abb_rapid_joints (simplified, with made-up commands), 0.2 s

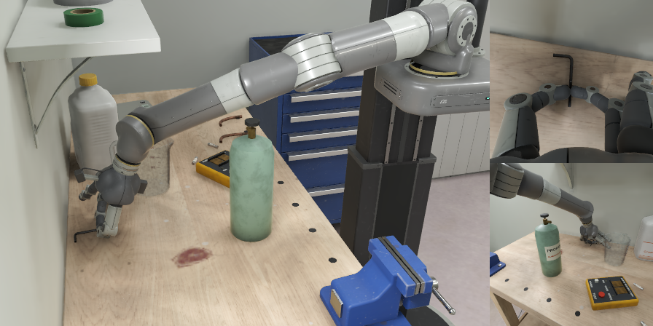R joints 65 91 -56 51 64 46 43, 87 -829 7, -6 -42 -91, -98 -14 12, 0, tips 0 -14 157, 30 114 166, 0 8 160, -30 116 165. Torso joints 939. Camera 1198 -699 737, -87 17 -46, 20 98 0
MoveAbsJ [64.8,90.8,-56.1,50.9,64.2,46.1,42.5], v10, fine, tool0;
g_MoveTo 0.0;
Set_thumb [0.0,-13.9,157.0];
Set_index [30.3,114.4,165.6];
Set_middle [0.0,8.4,160.3];
Set_ring [-30.3,116.0,164.5];
Set_torso [939.3];

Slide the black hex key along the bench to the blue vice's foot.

MoveAbsJ [60.9,89.9,-56.1,54.5,65.2,45.2,43.2], v200, fine, tool0;
Set_thumb [0.0,-13.9,157.6];
Set_index [30.3,120.3,160.0];
Set_middle [0.0,5.9,158.8];
Set_ring [-30.3,119.6,161.2];
Set_torso [938.4];
